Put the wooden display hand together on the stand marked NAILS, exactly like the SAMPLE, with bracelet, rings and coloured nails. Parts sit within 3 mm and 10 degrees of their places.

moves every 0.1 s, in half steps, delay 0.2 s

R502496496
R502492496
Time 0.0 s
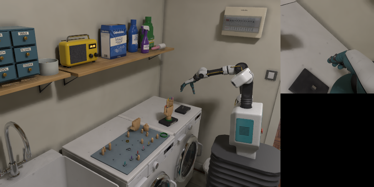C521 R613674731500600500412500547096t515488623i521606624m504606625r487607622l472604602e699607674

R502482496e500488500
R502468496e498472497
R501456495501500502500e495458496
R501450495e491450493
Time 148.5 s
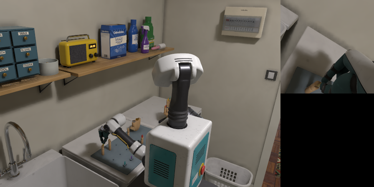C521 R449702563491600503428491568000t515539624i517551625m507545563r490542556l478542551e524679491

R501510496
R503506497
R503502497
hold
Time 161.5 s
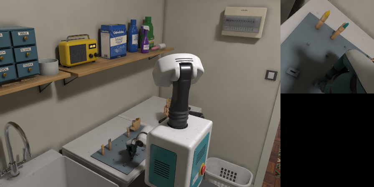C521 R495718552500600500423500564000t515539625i516553626m506543575r490540566l478539559e577684490

Rt501508496i502490496r500500497
Rt501509497i501490497m500500497r500500497l501501497
Rm500500497r500500497
R500492498m500500497r500500497l500500498
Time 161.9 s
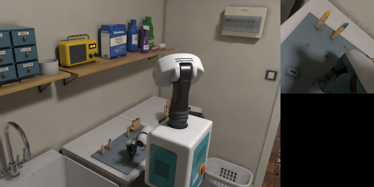C521 R495718552500600500423500564000t515540624i517552625m506543572r490540563l479539557e577684490

R500478498m500500497r500500497l500500498
R498458510
R495436528m500500497r500501497l500501498
R491426551
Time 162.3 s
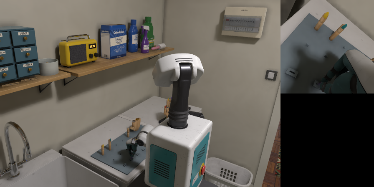C521 R495715552500600500423500564000t515540624i517552626m506543568r490540560l479540554e578684491

R490432576t501510497m500500497l500501498
R488444592
R486454598m500501498r500501499l500501498
R486462599
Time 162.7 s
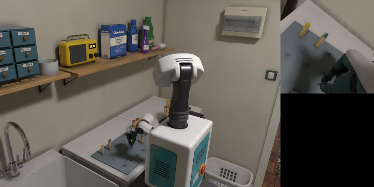C521 R493702565500600500423500564000t515540624i517552626m506543565r490541557l478541552e577677504

R487468602
R488474600501500502500t502509497m500501499r499501499
R489480594
R489486588
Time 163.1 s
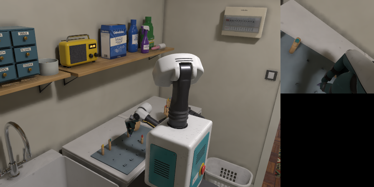C521 R491695587500600499423500564000t515540624i517552626m506544563r490542557l478542551e566669516

R490490582
R491496572
R491500562
R493506552
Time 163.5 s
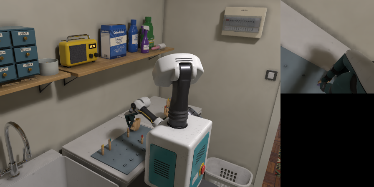C521 R489693606499600499423500564000t515540624i517552626m506545563r490542556l478542551e551662524

R495510544
R496514532
R498518516
R499518504
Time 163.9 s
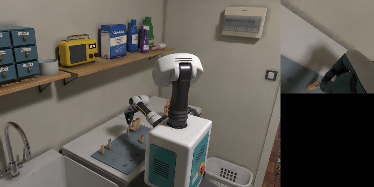C521 R487695617499600499423500564000t515540624i517552626m506545563r490542556l478542551e539652528

R501510496
hold
R501498494
hold
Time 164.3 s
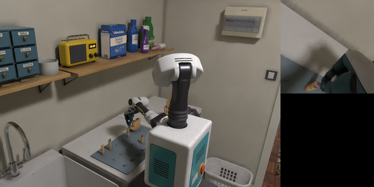C521 R487698619499600500423499564000t515540624i517552626m506545563r490542556l478542551e535649529

hold
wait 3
R501494494
hold
R503494495
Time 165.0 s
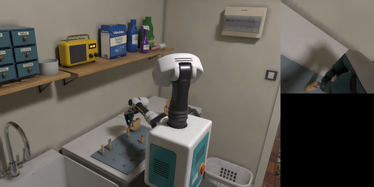C521 R487698619499600500423499564000t515540624i517552626m506545563r490542556l478542551e535649529

hold
hold
hold
R503502495501500504500
R505508497502500509500
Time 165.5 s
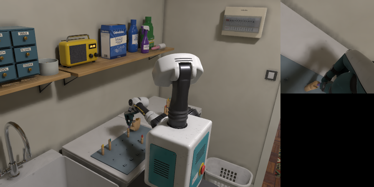C521 R487698618499600500423499564000t515540624i517552626m506545563r490542556l478542551e535649529

R504512499
R498510500
R496510499
R497510497
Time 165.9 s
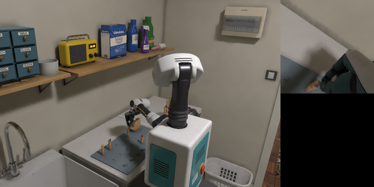C521 R488700619495600501423496564000t515540624i517552626m506545563r490542556l478542551e537650529

R501508494
R504506493
hold
hold
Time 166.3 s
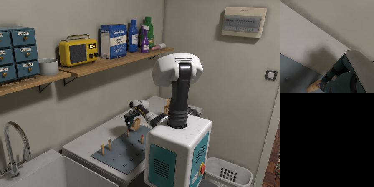C521 R487703619495600501423496564000t515540624i517552626m506545563r490542556l478542551e535649529

R501496496
hold
hold
hold
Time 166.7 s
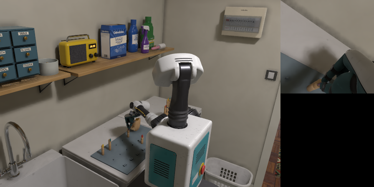C521 R487704619495600501424496564000t515540624i517552626m506545563r490542556l478542551e535649529

R501494494t501505499i501496499
Rt500501500i500499500
Rt500498500i500502500
Rt500496499i499505500
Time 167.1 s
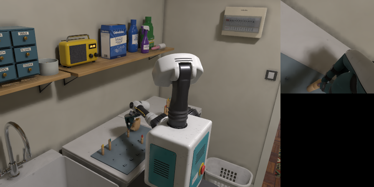C521 R487704619495600501423496564000t515540625i517552626m506545563r490542556l478542551e535649529

Rt500494500i498511501m500499503r500499502l500499501
Rt500495499i498514500m500499506r501497503l501497503
Rt500499500i498514499r500499506l500499504
Ri499507498m500501505r500499504l500499503
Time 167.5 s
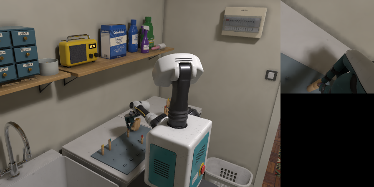C521 R487704619495600501423496564000t515535624i516553626m506545563r490542556l478542551e535649529

R501494496i500498499m500501504r500500503l501499505
Ri501494500m500500502r500500502
Rm500500502r500500502l501500504
Rr500500502l500500502
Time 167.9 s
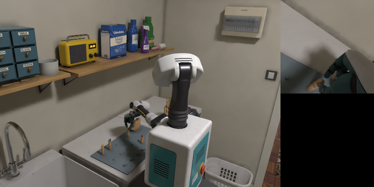C521 R487704619495600501423496564006t515534624i515565625m506545570r490540562l478539556e535649529

Rm500500502r500500502
Rr500500502
Rm500499501
Rm500499501
hold
R501494494
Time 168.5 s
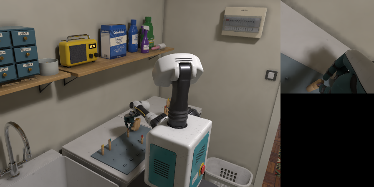C521 R487704619495600501423496564002t515534624i516559625m507544574r490540566l479539560e535649529

R501482494
R501472494
R503476495
R501488494
hold
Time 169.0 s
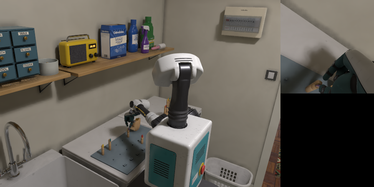C521 R487701619495600501423496564002t515534624i516559625m507544574r490540566l479539560e536650529

hold
hold
Rt500499500i500502501m500500501
Rt500491502i500512503m499501507
Rt500475503i500526503m498509530
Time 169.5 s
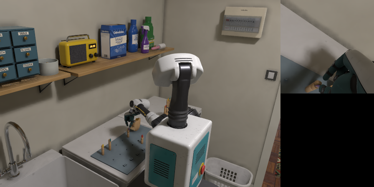C521 R487701619495600501423496564002t515534624i516559625m507544574r490540566l479539560e536650529

Rt500463500i503533500m498535546
Rt500464496i507531496m500557539
Ri506520496m502550518
Ri505510497m502526502
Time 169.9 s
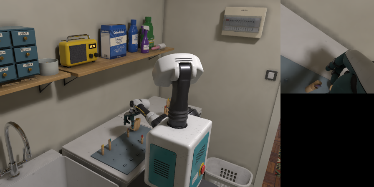C521 R487701619495600501423496564059t515504627i518591628m504565617r490540566l479539560e536650529

Rm501510499
hold
Ri500501500
hold
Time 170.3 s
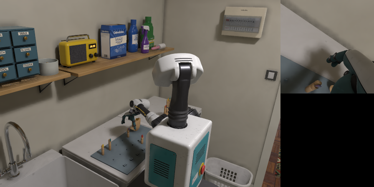C521 R487701619495600501423496564096t515488623i524605624m506605625r490540566l479539560e536650529

hold
hold
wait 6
R502482492t500504502i500498501m500497501
R501470488500502500500t500517501i500488501m500487500
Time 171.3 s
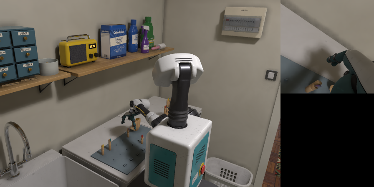C521 R487701619495600501423496564096t515488623i524606624m506606625r490540566l479539560e536650529

R503466480500508500500t500516501
R504470474500512500500t501511500i500489500m500488500
R503474470500512500500t501505500i500489499m500488500
R501476469500514500500t500502498i500488500m500488500
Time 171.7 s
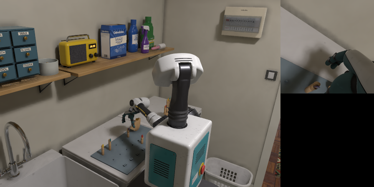C521 R487697617495600501425496566080t514500624i524595626m506595625r490540566l479539560e539653528

R501482469498514500500t500501498i500488500m500488500
R502484467498514500500t500509499i500488500m500488500
R502486467500514498500t500511500i500488500m500489500
R502486467500514498500t500512500i500495500m500495500
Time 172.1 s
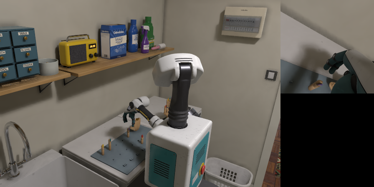C521 R488692612496600501432496573060t515506624i524581625m506580625r490540566l479539560e545659525

R502488466498516500500t500511500i500496500m500496500
R502490467498516500500t500501500m500498500
R502492467498514500500t500504499i500495499m500495499r500501498l500500498
R502494467500514500500t500501500i500499500m500499500r500501500l501500500
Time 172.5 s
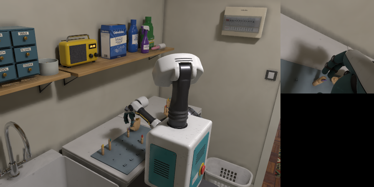C521 R488690605496600502441497580036t515520624i524571625m506570625r490540566l479539560e549664522

R502496467500514500500t500506500i500499500m500499500r500500499l500500499
R500498465499516498500t500503501i500502501m500502501r500500501l500500501
R500500465499516498500t500503500i500499500m500499500
R502504467500514500500t499500500i500501500m500501500r500500501
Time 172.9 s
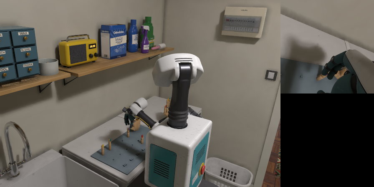C521 R488690599497600502450497586030t515523624i524568625m506567625r490541565l479539559e551668518

R502510474500512500500m500501500
R501514480500510500500t500499500
R501510488
hold
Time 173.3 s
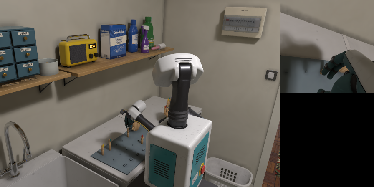C521 R489691593497600502459497591029t515525624i524569625m506568625r490540566l478539560e551672514

hold
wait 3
R499496498
R498498500
hold
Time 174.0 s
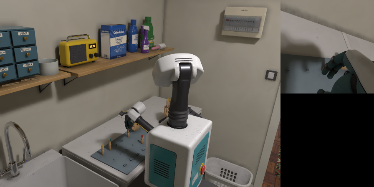C521 R489693592497600501461498592030t515524624i524569625m506569625r490540566l478539560e551673513

hold
hold
R501496496 B500499501
B498496503
B496491505
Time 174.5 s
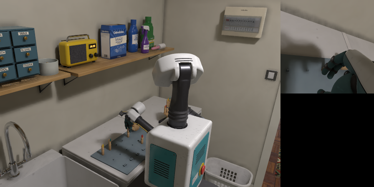C521 R488693592497600502461498592030t515524624i524569625m506569625r490540566l478539560e551673513

B495486508
B493482511
B491478514
B490474517
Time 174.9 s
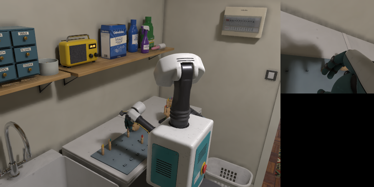C521 R489693593497600502460497591030t515524624i524569625m506569625r490540566l478539560e553673516

B489470519
B488467520
B487464522
B486461524
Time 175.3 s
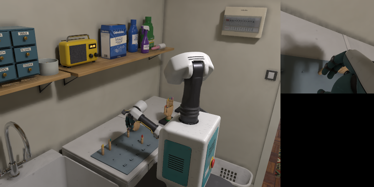C521 R490693598497600501455498589030t515524624i524569625m506569625r490540566l478539560e558673523

B485460526
B485459526
B485458526
B484457527
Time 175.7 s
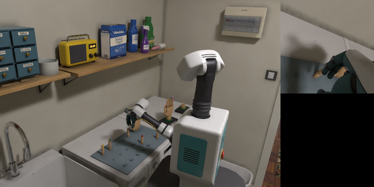C521 R492693605497600501449498586030t515524624i524569625m506569625r490540566l478539560e564673535

B485459526
B485459526
B485460524
B486462523
